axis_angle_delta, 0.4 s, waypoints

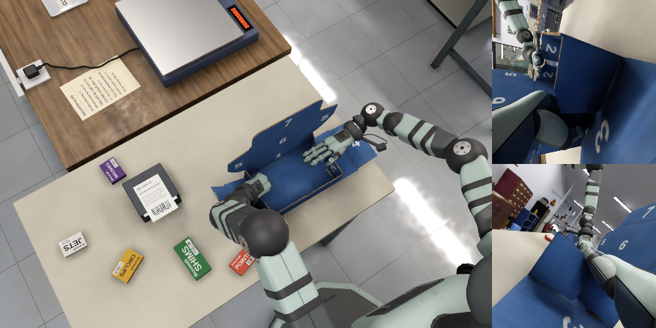R 521 -112 14, -25 53 -81, 7 84 53, 24, tips 45 88 62, 22 120 81, 3 129 85, -14 124 80. L 552 108 18, 42 2 -91, -9 100 -2, 0, tips 9 -33 103, 17 -43 104, 3 -42 105, -11 -42 102. Base. Camera 211 340 1210, 32 -19 -93, -45 -89 3

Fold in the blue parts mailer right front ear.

right position: -0.3 0.0 -1.6; rotation: -0.36 0.88 -0.31 1.2; gripper: 2.9; thumb: 0.7 -0.5 0.3; index: 0.0 -0.1 0.0; middle: 0.0 0.0 0.0; ring: -0.3 -0.5 0.5
left position: 0.0 0.0 -0.3; rotation: 0.32 0.95 0.06 1.3; gripper: 0.1; thumb: 0.1 0.2 0.0; index: 0.1 -0.2 0.0; middle: 0.1 -0.1 0.0; ring: 0.0 -0.2 0.0
base: 0.0 0.0 0.0
